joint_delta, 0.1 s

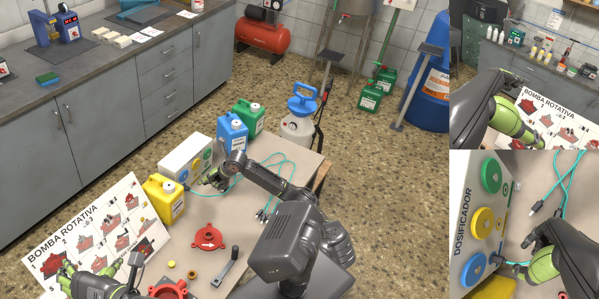R joints 54 35 -37 92 48 -91 132, 611 -195 92, 44 68 -59, 20 -71 -67, 17, tips 15 24 124, 15 70 126, 6 43 74, -10 40 67, -21 39 59. L joints 30 87 37 144 75 -101 117, 335 340 406, 79 -33 -52, -48 -86 -18, 96, tips 15 12 123, 21 -106 124, 4 -106 125, -13 -107 122, -28 -104 102. Torso joints 350. Base. Camera -193 432 1180, 55 -50 -66, -64 -76 4

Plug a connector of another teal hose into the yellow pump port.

R499527499497524529398499t500500500i500499500m500500500r500500500l500500500 B500500500
